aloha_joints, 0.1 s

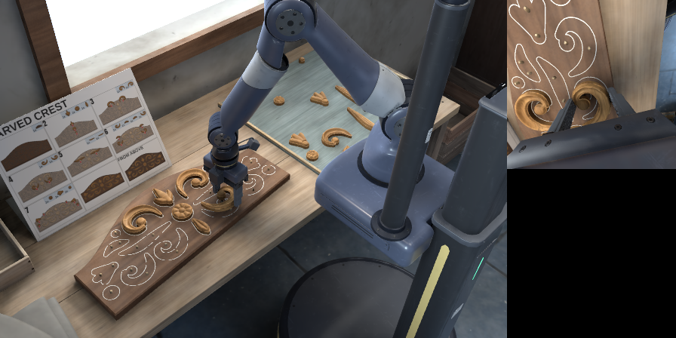R joints -47 52 98 0 30 130, 337 301 62, 0 -1 -100, -99 -14 1, 63. Torso joints 572. Base. Camera -441 917 1136, 53 -48 -70, -67 -74 0
[-0.827, 0.913, 1.714, -0.002, 0.523, 2.260, 0.58, 0.572, 0.000, 0.000, 0.000]

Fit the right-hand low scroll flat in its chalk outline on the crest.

[-0.828, 0.917, 1.716, -0.003, 0.512, 2.261, 0.49, 0.572, 0.000, 0.000, 0.000]
